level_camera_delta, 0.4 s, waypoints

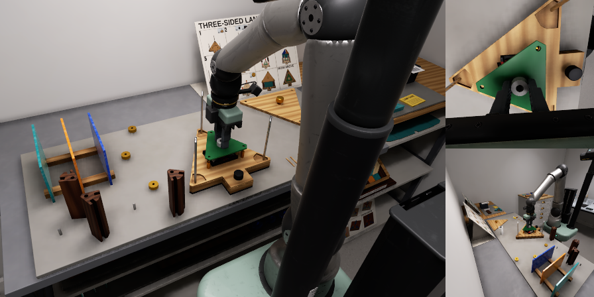R 30 562 725, 0 100 0, 48 0 -88, 26. Base. Camera 660, 4 63 77, 100 -6 0

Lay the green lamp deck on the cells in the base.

R499506500500498500492 B500500500
